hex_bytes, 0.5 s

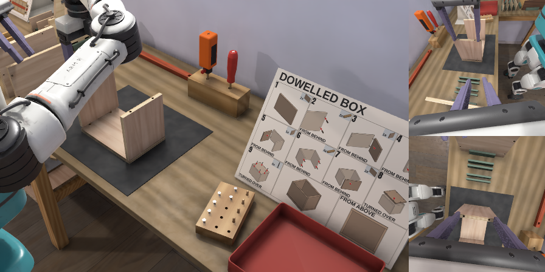R -300 633 1017, 0 100 0, 65 0 76, 100. L -506 628 1085, 58 77 -27, -42 0 -91, 34. Base. Camera 812, 1 65 76, 100 -1 0

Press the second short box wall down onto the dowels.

7FD8059388A08077E7388800800800800800800BCA800800800
